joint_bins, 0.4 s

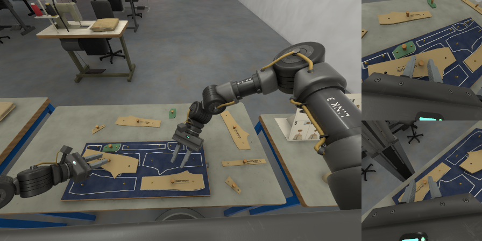R joints 93 14 -125 102 -24 42 -139, 339 -3 140, -68 44 -59, 54 84 0, 31. L joints 41 83 -94 127 5 -12 -123, 393 331 80, 59 -52 -62, -67 -74 -1, 31. Torso joints 822. Base. Camera 126 -3 662, 63 -3 -78, -5 -100 0

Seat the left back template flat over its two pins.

128 128 128 128 128 128 128 73 113 122 121 121 163 134 102 72 128 128 128 128
